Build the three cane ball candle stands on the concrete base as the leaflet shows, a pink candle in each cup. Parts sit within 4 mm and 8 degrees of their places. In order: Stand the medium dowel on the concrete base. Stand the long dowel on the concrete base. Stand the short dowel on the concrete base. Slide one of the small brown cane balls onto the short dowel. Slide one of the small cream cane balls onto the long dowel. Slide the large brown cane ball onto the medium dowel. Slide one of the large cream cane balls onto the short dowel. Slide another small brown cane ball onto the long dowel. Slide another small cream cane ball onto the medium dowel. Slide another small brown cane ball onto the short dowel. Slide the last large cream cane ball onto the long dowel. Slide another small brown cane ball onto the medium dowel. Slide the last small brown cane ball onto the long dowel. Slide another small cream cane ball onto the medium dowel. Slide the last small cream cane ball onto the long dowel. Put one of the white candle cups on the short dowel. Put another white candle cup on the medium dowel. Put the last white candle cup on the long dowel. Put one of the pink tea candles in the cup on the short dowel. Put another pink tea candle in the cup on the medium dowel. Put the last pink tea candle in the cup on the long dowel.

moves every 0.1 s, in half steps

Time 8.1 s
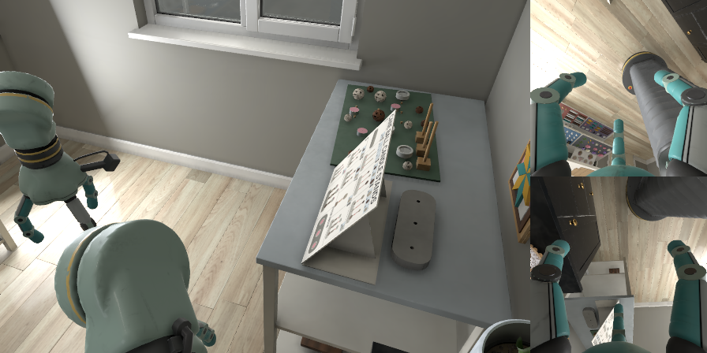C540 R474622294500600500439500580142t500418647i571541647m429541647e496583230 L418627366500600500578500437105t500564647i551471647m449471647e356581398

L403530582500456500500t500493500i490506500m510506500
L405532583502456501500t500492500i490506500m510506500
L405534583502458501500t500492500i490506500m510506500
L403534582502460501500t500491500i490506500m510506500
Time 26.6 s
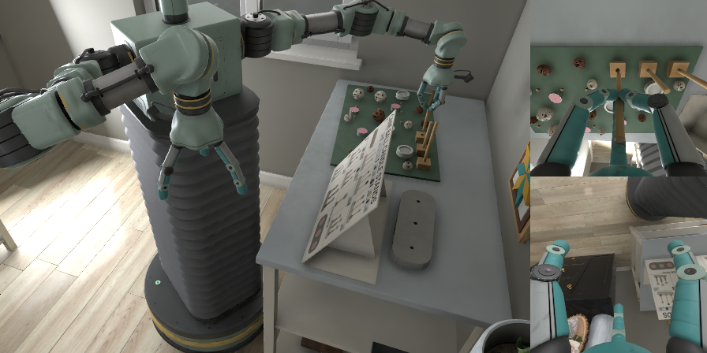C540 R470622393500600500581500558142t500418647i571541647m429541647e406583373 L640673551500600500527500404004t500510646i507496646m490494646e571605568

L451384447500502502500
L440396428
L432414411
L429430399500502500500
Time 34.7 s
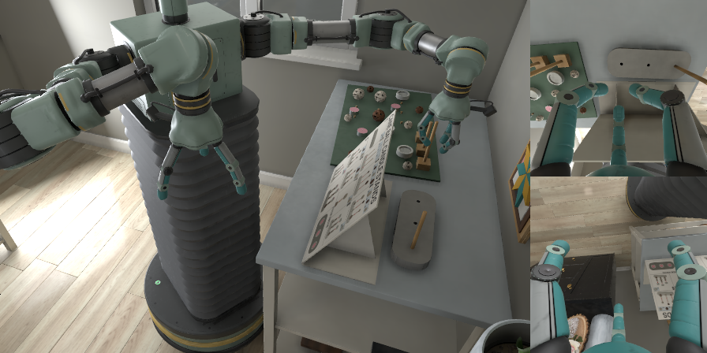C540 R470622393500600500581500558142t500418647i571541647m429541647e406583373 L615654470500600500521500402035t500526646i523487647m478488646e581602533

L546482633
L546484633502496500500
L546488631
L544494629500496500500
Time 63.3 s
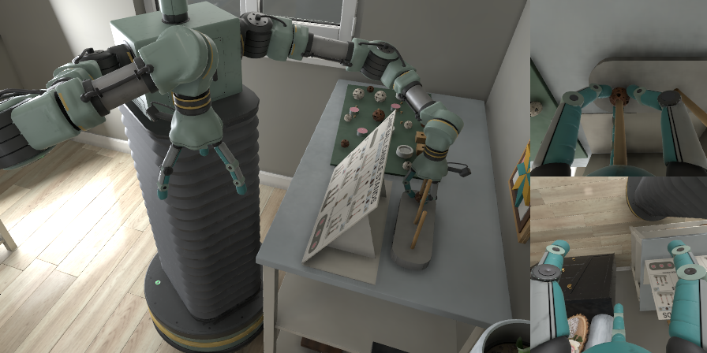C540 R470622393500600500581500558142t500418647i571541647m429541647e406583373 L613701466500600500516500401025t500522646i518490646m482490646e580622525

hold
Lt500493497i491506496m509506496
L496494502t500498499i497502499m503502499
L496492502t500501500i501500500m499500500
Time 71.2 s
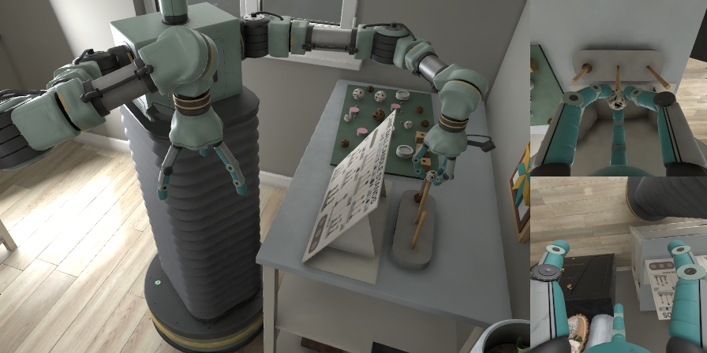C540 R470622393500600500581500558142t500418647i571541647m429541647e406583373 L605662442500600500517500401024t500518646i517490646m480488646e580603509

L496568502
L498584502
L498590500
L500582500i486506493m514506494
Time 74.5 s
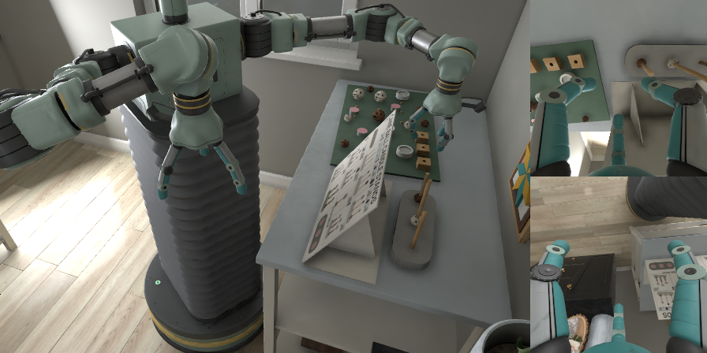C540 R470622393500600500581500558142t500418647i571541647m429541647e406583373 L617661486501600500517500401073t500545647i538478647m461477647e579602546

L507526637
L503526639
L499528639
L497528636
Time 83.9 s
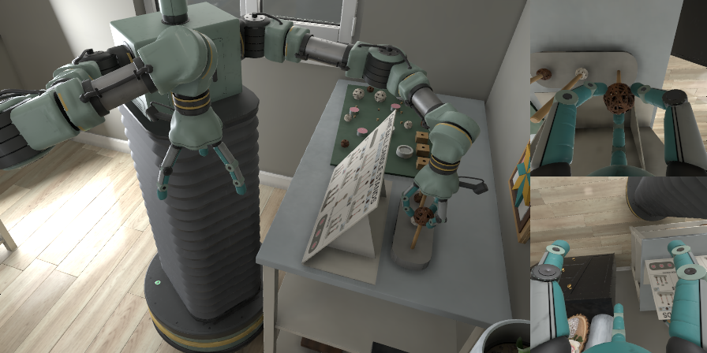C540 R470622393500600500581500558142t500418647i571541647m429541647e406583373 L597677421500600500516500401041t500528646i524487646m473485646e573609488

L498590502
L498580502
L498566504
L496546504
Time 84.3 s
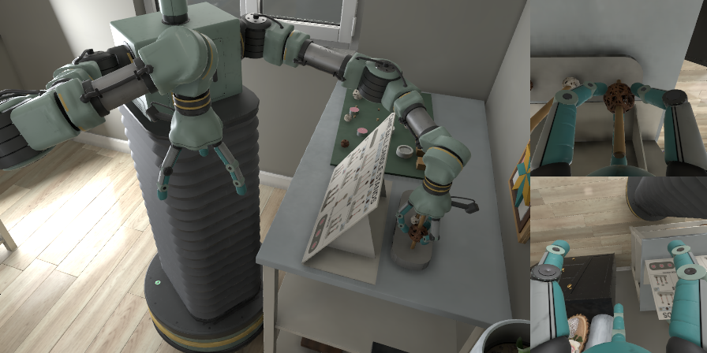C540 R470622393500600500581500558142t500418647i571541647m429541647e406583373 L597690421500600500516500401042t500528646i524487646m473485646e571618486

L496528502
L496514502
hold
hold
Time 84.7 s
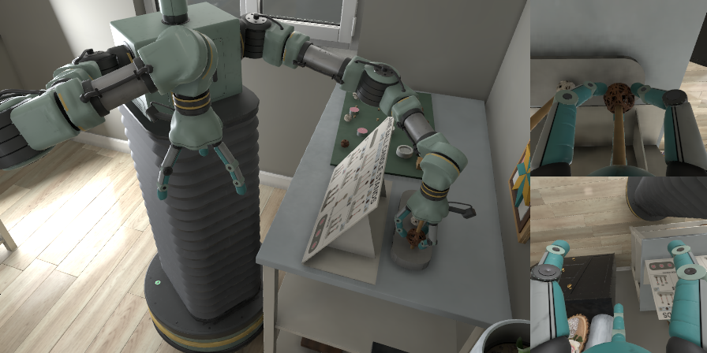C540 R470622393500600500581500558142t500418647i571541647m429541647e406583373 L597695421500600500516500401042t500528646i524487646m473485646e571621486

hold
L498494502t500492497i490505496m510507496
Lt500497499i497502499m504502499
L498492502t500501500i501500500m499500500
Lt500502500i502499500m498499500
L498492504t500503500i503498500m497498500
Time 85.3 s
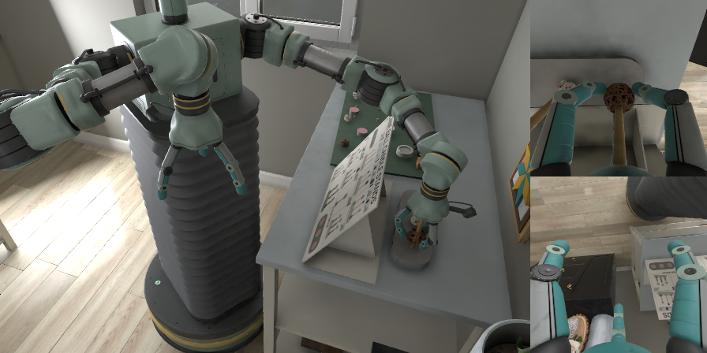C540 R470622393500600500581500558142t500418647i571541647m429541647e406583373 L597694421500600500516500401045t500530647i525486647m471484647e571620486

L498490504t500504500i503498500m497498500
L498478502t500512500i511493500m490494500
L498460502t500515500i514491500m488493500
L498428502m491494500
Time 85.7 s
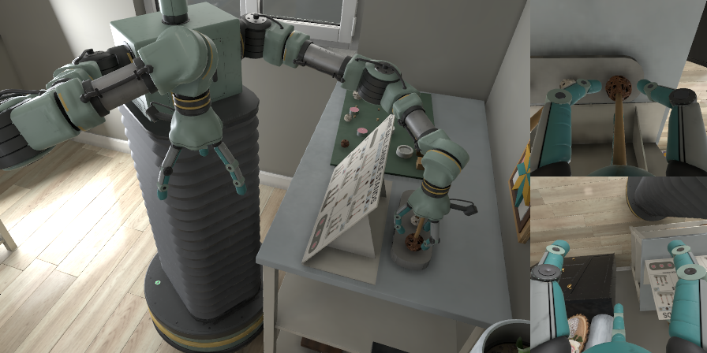C540 R470622393500600500581500558142t500418647i571541647m429541647e406583373 L597691421500600500516499401066t500541647i534480647m464479647e571619486

L498398504i507496500
L498374504
L501368512502500500500t500501500
L513380533
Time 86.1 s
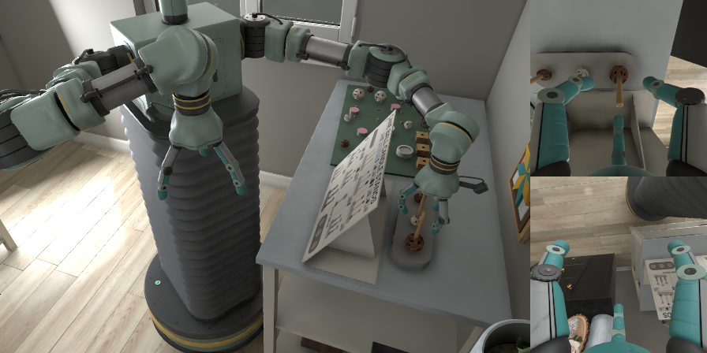C540 R470622393500600500581500558142t500418647i571541647m429541647e406583373 L597672421500600499516499401078t500547646i541476647m459476647e574607489

L527400561e518452546
L540428592
L546450615
L546470629
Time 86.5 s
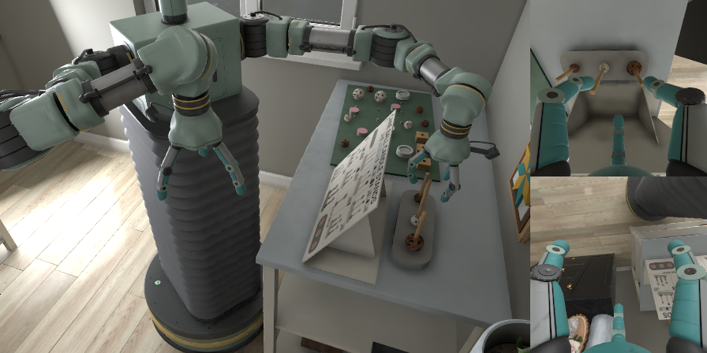C540 R470622393500600500581500558142t500418647i571541647m429541647e406582373 L603658434500600500516500401078t500548646i541476647m459476647e578600501

L544484633
L540496634
L538502634
L534508636
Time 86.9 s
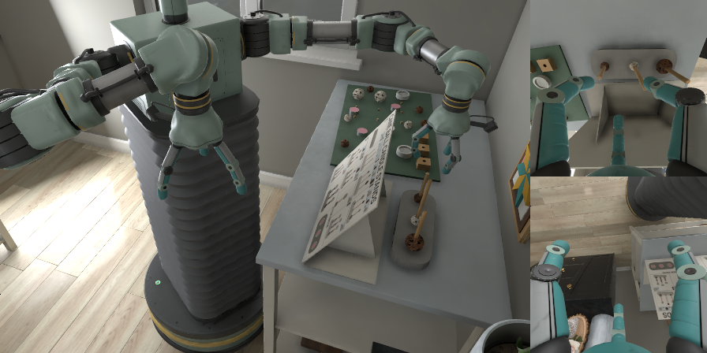C540 R470621393500600500581500558142t500418647i571541647m429541647e406583373 L610657454500600500516500401078t500548646i541476647m459476647e581599522

L532512635
L528516637
L524518637
L520522636
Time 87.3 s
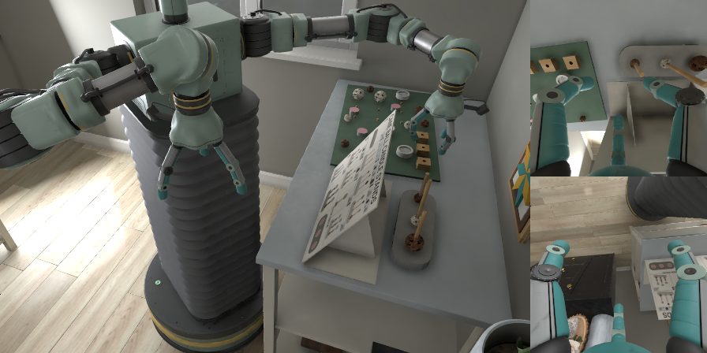C540 R470622393500600500581500558142t500418647i571541647m429541647e406583373 L616660481500600500516500401078t500548646i541476647m459476647e580601542

L518522636
L516524636
L511524638
L507526637
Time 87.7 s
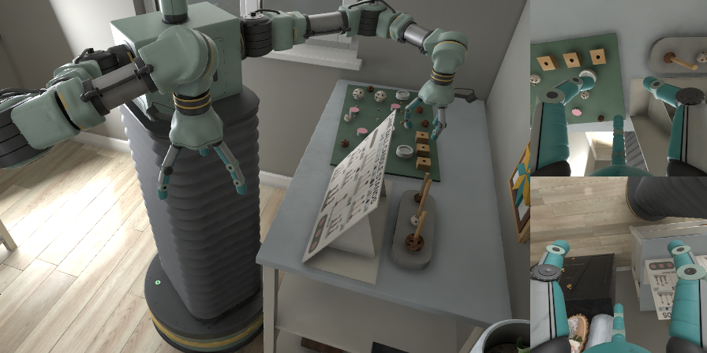C540 R470622393500600500581500558142t500418647i571541647m429541647e406583373 L619664502500600500516500401078t500548646i541476647m459476647e575603560

L505526637
L503528637
L499528637
L495528638
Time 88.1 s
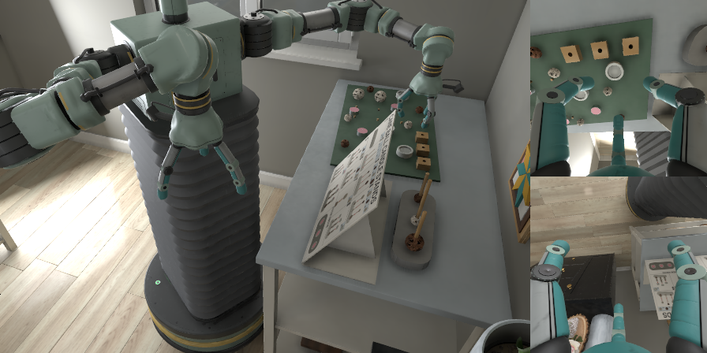C540 R470622393500600500581500558142t500418647i571541647m429541647e406583373 L621670528500600500516500401078t500548646i541476647m459476647e567605575

L493528638
L491528638e454504558
L489530636e453508552
L485530635e455510550
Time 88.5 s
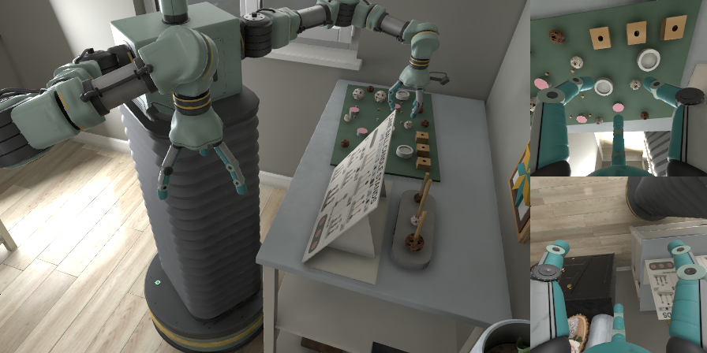C540 R470622393500600500581500558142t500418647i571541647m429541647e405583373 L620676552500600500516500401078t500548646i541476647m459476647e559605586

L484530635e458508544
L482530635e458506540
L480530635e458506536
L477530636
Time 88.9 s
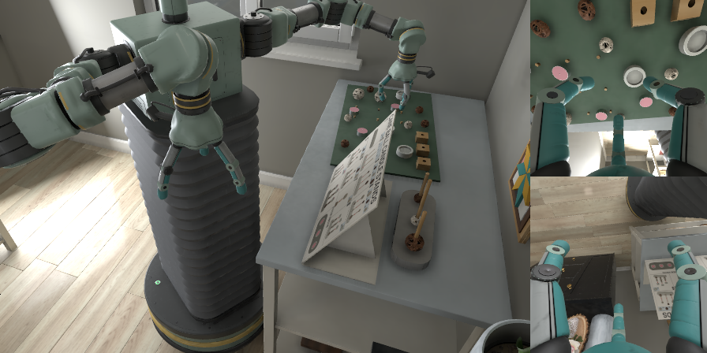C540 R470621393500600500581500558142t500418647i571541647m429541647e406583373 L617682576500600500516500401078t500548646i541476647m459476647e551606594

L476528634
L477526622
L480522607
L485516579e489516507
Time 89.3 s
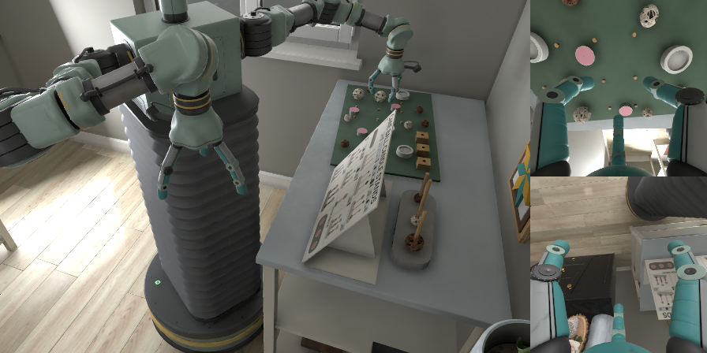C540 R470622393500600500581500558142t500418647i571541647m429541647e405583373 L613687597500600500516500401078t500548646i541476647m459476647e546607598

L489508553e494514503
L491504527e496510502
L495498512
hold
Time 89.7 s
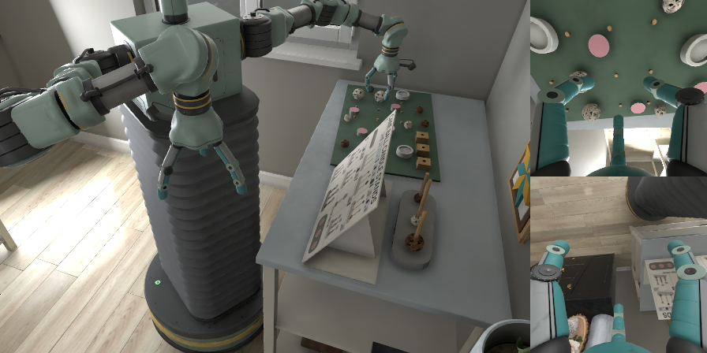C540 R470622393500600500581500558142t500418647i571541647m429541647e406583373 L612689604500600500516500401078t500548646i541476647m459476647e545609599

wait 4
L498496498
hold
hold
hold
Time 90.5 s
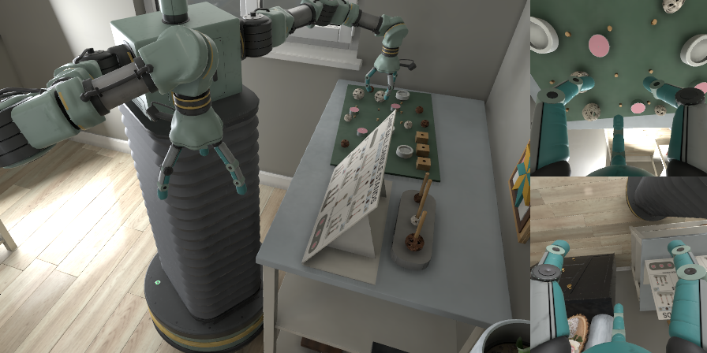C540 R470622393500600500581500558142t500418647i571541647m429541647e406583373 L612689604500600500516500401078t500548646i541476647m459476647e545609599

B499501500
B494508500
B485520500
B476531500
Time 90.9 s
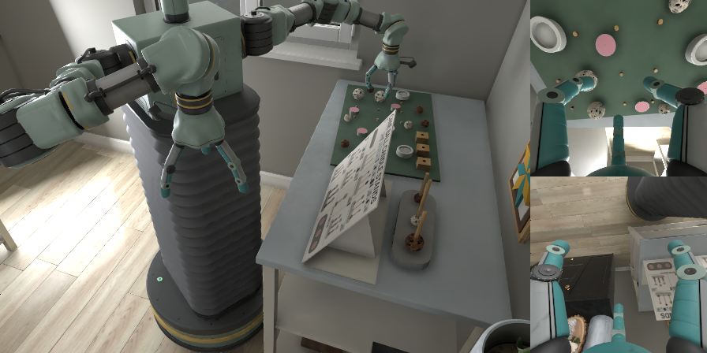C540 R471622397500600501581499558142t500418647i571541647m429541647e407583378 L614687608500600501516501401078t500548646i541476647m459476647e546609603

B472536500
B474533500
B482523500
hold
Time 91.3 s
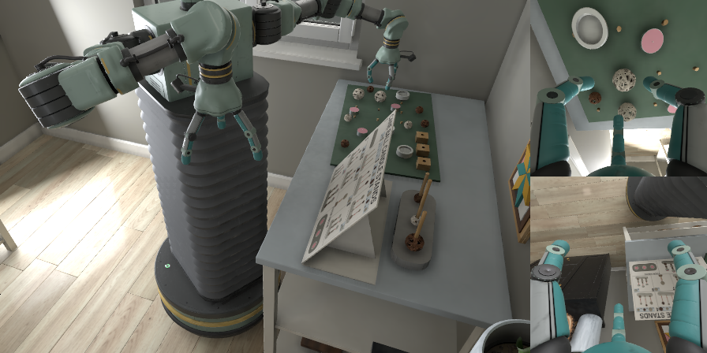C540 R477620417499600499581501558142t500418647i571541647m429541647e412583394 L619690627500600499516499401078t500548646i541476647m459476647e551609619

hold
hold
hold
hold
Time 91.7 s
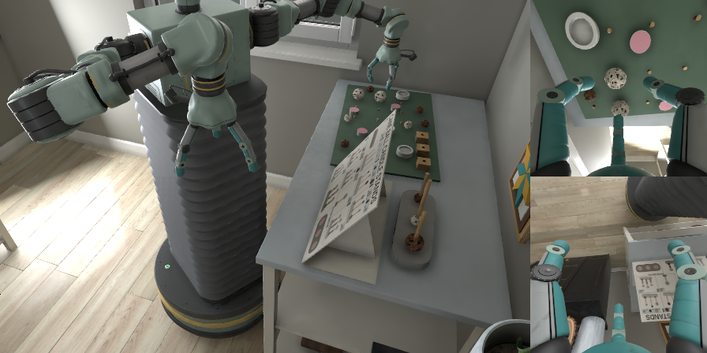C540 R475623411500600501582499558142t500418647i571541647m429541647e411583393 L618687622500600501515501401078t500548646i541476647m459476647e551609619

hold
hold
hold
hold
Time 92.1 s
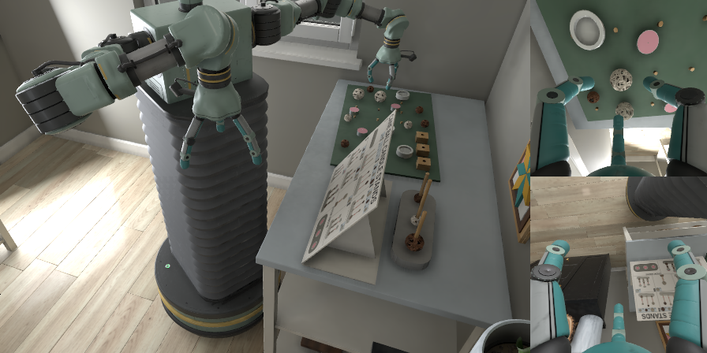C540 R476621414500600500581500558142t500418647i571541647m429541647e412583394 L619689625500600500516500401078t500548646i541476647m459476647e551609619

hold
hold
hold
L498528502t500498500i499501500m501501500
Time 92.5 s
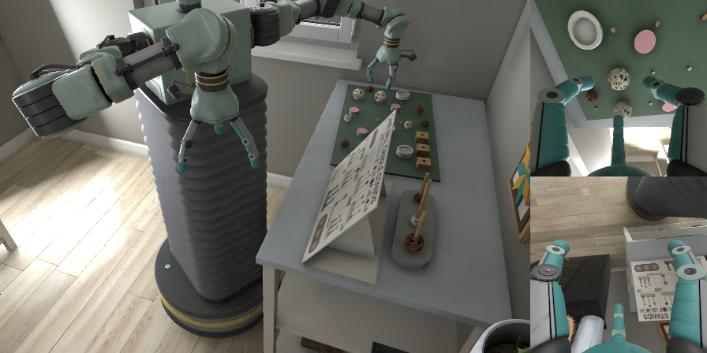C540 R476622413500600500581500558142t500418647i571541647m429541647e412583394 L618689624500600500516500401078t500548646i541476647m459476647e551609619

L498554500t500495500i496503500m504503500
R496498500 L498572498
L498568498t500495500i496502500m504503500
L496554500t500495500i495502500m504502500
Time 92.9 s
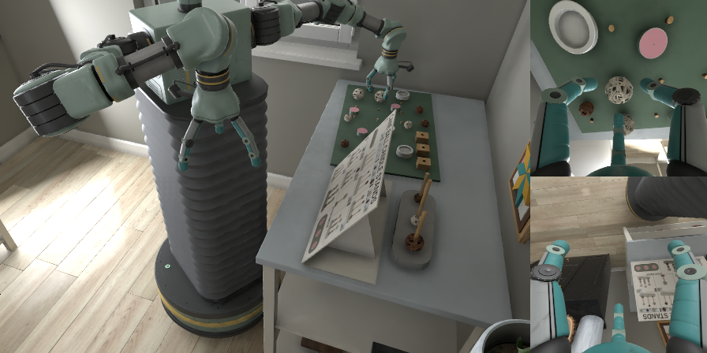C540 R476622413500600500581500558142t500418647i571541647m429541647e411583394 L618701624500600500516500401068t500542647i537479647m463479647e553613617

L496538500t500495500i495502500m504502500
L496520500t500495500i495503500m505502500
Lt500495500i495503500m505502500
L498500500t500495500i495503500m504503500
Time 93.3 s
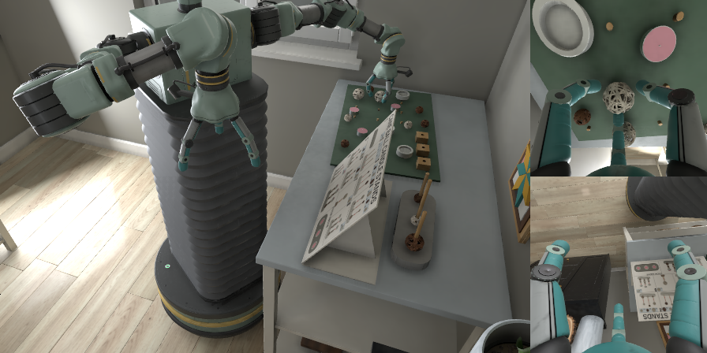C540 R476622413500600500581500558142t500418647i571541647m429541647e411583394 L618705624500600500516500401058t500537647i532481647m468481647e555616615

Lt500495500i495503500m504503500
Lt500495500i495503500m504503500
Lt500495500i495503500m505503500
Lt500495500i495503500m505502500
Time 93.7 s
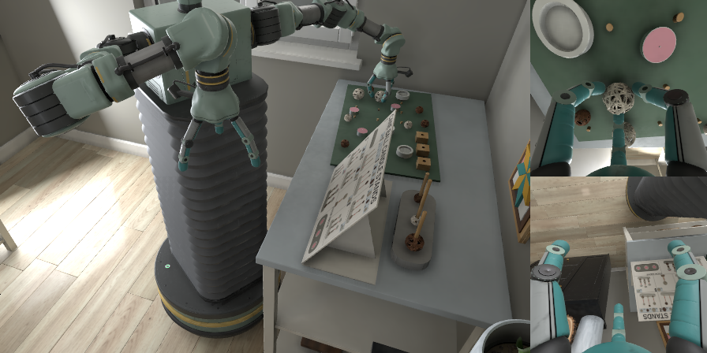C540 R476622413500600500581500558142t500418647i571541647m429541647e411583394 L619705624500600500516500401045t500530647i526485647m473484647e555616615

Lt500498500i498501500m502501500
L496492502t500496499i494503498m506503498
L496486502t500492497i489506495m511507496
L496476500t500489496i485509493m515509494e495496506
L496462496i486508494
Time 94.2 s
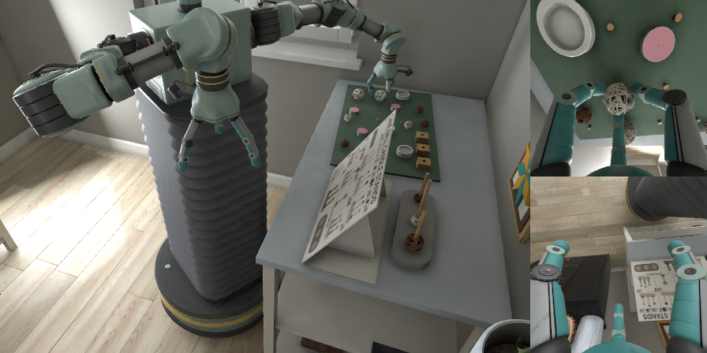C540 R476622413500600500581500558142t500418647i571541647m429541647e411583394 L618704624500600500516500401042t500529647i525486646m473485647e554615616

L497444484
L499430464
R496498500 L502426432
L505430404e502470500
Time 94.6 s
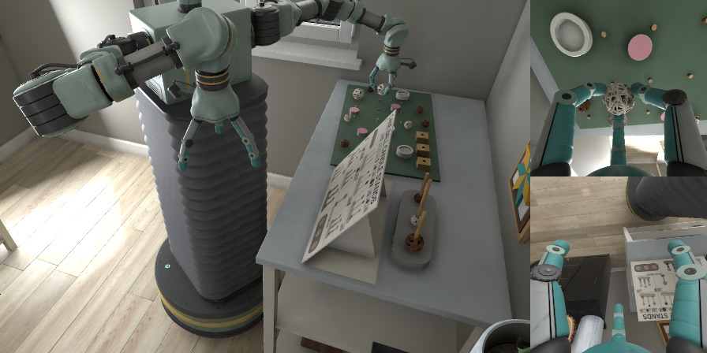C540 R476622414500600500581500558142t500418647i571541647m429541647e411583394 L619695620500600500516500401042t500529646i524486646m474485646e552610618

L504438386e511480493
L505444378e519486486
L503448376
L502452374
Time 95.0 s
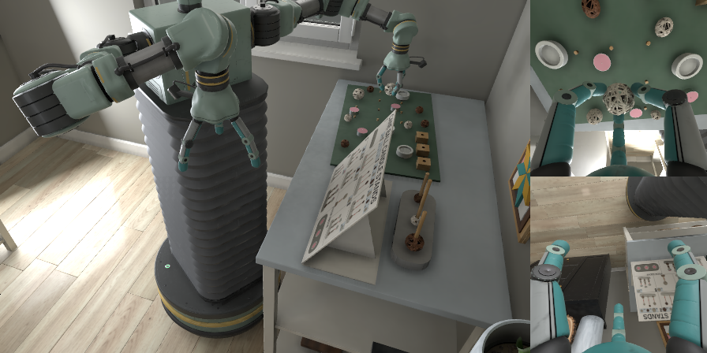C540 R476622413500600500581500558142t500418647i571541647m429541647e411583394 L620684598500600501516501401042t500529646i524486646m474485646e554607617

L500454371
L500456371
L500458371
L498460371
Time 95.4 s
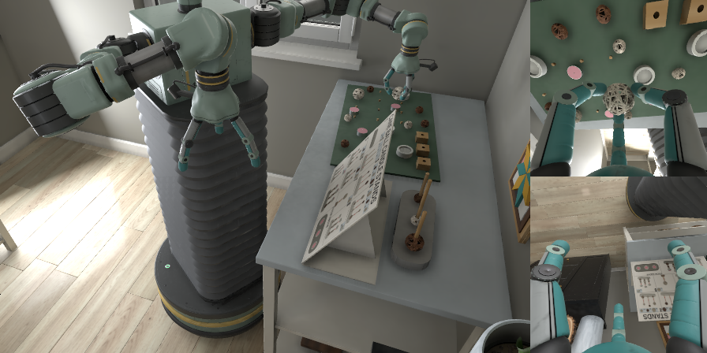C540 R476622413500600500581500558142t500418647i571541647m429541647e411583394 L621677579500600501516501401042t500529646i524486646m474485646e561605611

L496460371
L496460371
L496460371
L494462369
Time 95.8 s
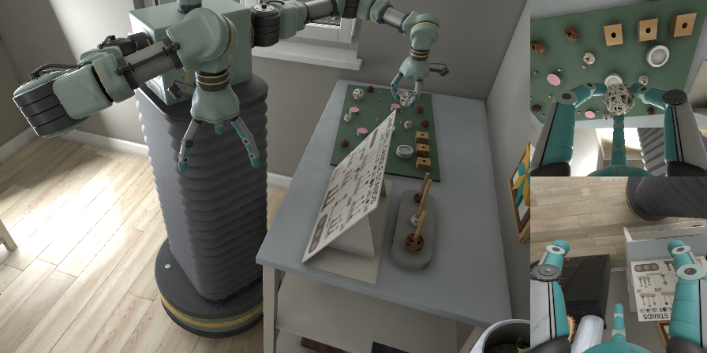C540 R476622413500600500581500558142t500418647i571541647m429541647e411583394 L621671556500600500516500401042t500529646i524486646m474485646e569604601

L492464371
L492464371
Re504498500 L492464371e549490408
L490466369
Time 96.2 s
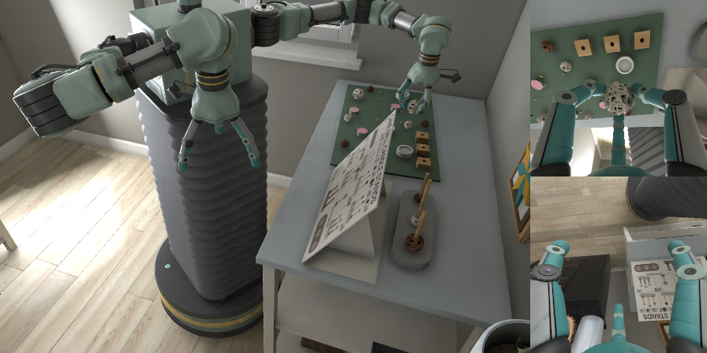C540 R476622413500600500581500558142t500418647i571541647m429541647e411583394 L620665531500600500516500401042t500529646i524486646m474485646e578605587

L490466369
L486468370
L486470370
L484470370498498500500
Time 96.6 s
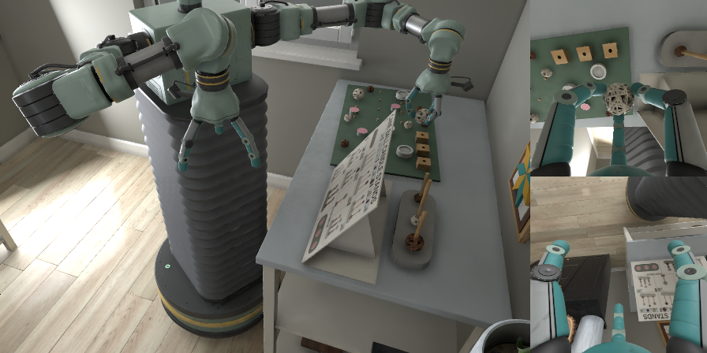C540 R476622413500600500581500558142t500418647i571541647m429541647e411582394 L619659508500600501516501401042t500529646i524486646m474485646e584602570

L484472370
L482476368
L480482368
L478488371t500489496i488507495m513509494
